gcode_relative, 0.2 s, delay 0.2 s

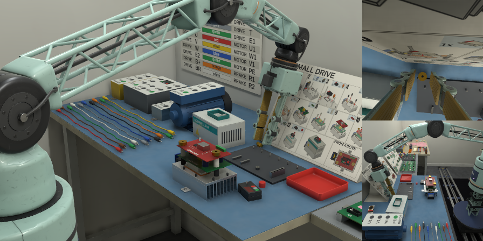R 973 300 42, -29 5 -95, -10 -99 -2, 40. Base. Camera -235 -977 734, 53 78 -34, 82 -57 -3

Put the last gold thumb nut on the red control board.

G91 G1 X0.1 Y0.0 Z-2.0
